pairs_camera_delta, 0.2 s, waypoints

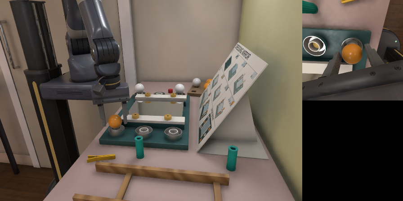R -119 67 669, 5 93 37, -99 11 -13, 57. Base. Camera 375, -5 -93 -37

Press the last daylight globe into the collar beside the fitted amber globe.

position x=+0 y=-1 z=+0 rotation rx=+0.0 ry=+0.0 rz=+0.1 grip=+2 | base forward=+0 left=+0 turn_left=+0.0
